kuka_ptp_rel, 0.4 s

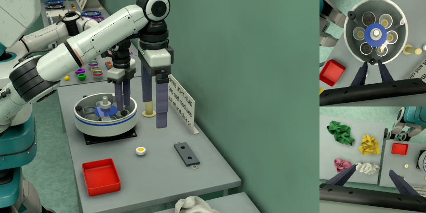R joints 145 44 -126 58 -61 115 -172, 462 -423 404, 0 0 -100, 0 100 0, 128. L joints 106 26 -99 92 -76 88 -158, 473 93 151, 0 0 -100, 68 73 0, 39. Torso joints 365. Camera 246 -1251 866, 24 85 -47, 96 -27 0

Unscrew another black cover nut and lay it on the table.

R: PTP_REL {A1 -0.04, A2 -0.05, A3 0.00, A4 -0.06, A5 0.01, A6 0.00, A7 -0.01}
L: PTP_REL {A1 -0.44, A2 -0.17, A3 -0.27, A4 -0.15, A5 -0.37, A6 -0.27, A7 -0.07}
